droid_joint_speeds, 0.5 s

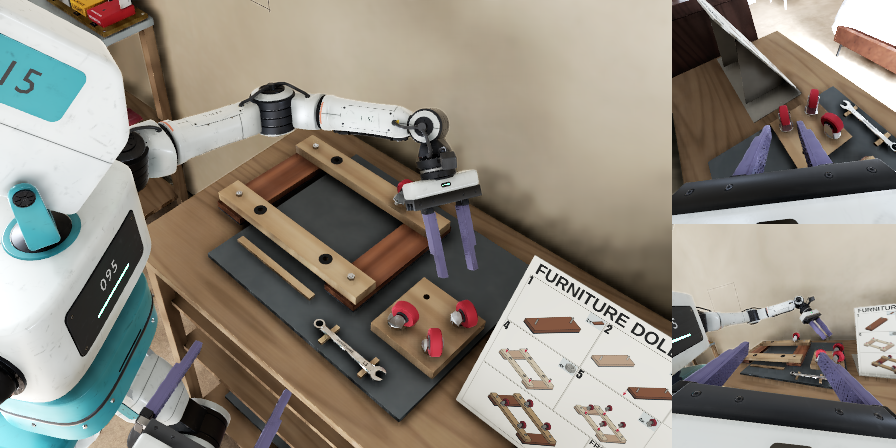R joints 11 57 -8 133 -55 47 -33, 354 -68 255, 15 99 -7, 94 -16 -29, 128. L joints 78 54 -67 66 -69 71 -51, 633 300 135, 35 -58 -74, -85 -53 1, 48. Torso joints 296. Base. Camera 585 -517 1076, -15 67 -73, 98 22 1

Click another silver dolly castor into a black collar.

[0.00, 0.00, 0.00, 0.00, 0.00, 0.00, 0.00, 0.00, 0.00, -0.07, -0.01, -0.06, -0.01, 0.00, -0.03, 0.63, 0.000, 0.000, 0.000, 0.000]
